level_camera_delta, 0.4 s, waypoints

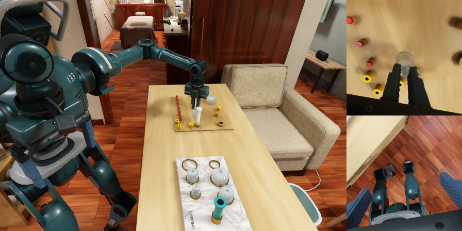R -215 306 286, 0 100 0, -48 0 -88, 110. L 115 544 866, 0 100 1, 90 0 -43, 13. Base. Camera 637, 0 57 82, 100 0 0

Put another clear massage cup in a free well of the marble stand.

R500500500 L502416493500501500495 B500500500
